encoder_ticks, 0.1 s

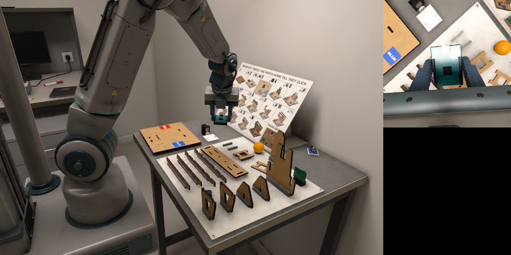R joints 23 21 43 117 -4 33 -36, 513 158 1012, 18 27 -95, 82 -57 -1, 47. Torso joints 528. Base. Camera 63 -554 1370, 38 82 -43, 90 -43 -1
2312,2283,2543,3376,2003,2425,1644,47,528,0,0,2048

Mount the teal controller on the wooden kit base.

2251,2284,2557,3414,1988,2390,1663,37,528,0,0,2048
